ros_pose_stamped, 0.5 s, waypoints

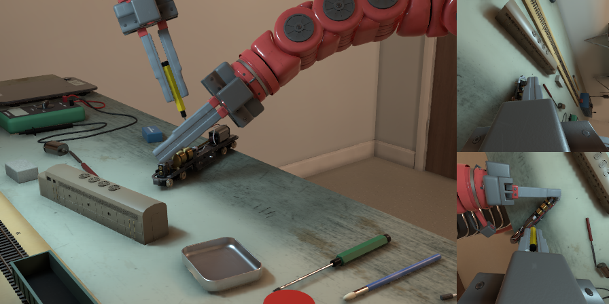R 591 -257 959, -16 31 -94, 87 -41 -28, 10. L 654 -185 899, 79 -22 -57, 43 -45 78, 0. Camera 991 447 1140, -54 -78 -32, -82 58 -3
right_pose: {position: {x: 0.5912, y: -0.2567, z: 0.9592}, orientation: {x: -0.838, y: -0.516, z: -0.015, w: 0.175}}
right_gripper: {position: 0.0099}
left_pose: {position: {x: 0.6539, y: -0.1853, z: 0.8991}, orientation: {x: 0.782, y: 0.416, z: 0.335, w: 0.321}}
left_gripper: {position: 0.0000}

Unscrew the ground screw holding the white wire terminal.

right_pose: {position: {x: 0.5892, y: -0.2528, z: 0.9513}, orientation: {x: -0.838, y: -0.516, z: -0.015, w: 0.175}}
right_gripper: {position: 0.0005}
left_pose: {position: {x: 0.6536, y: -0.1854, z: 0.8978}, orientation: {x: 0.783, y: 0.416, z: 0.334, w: 0.320}}
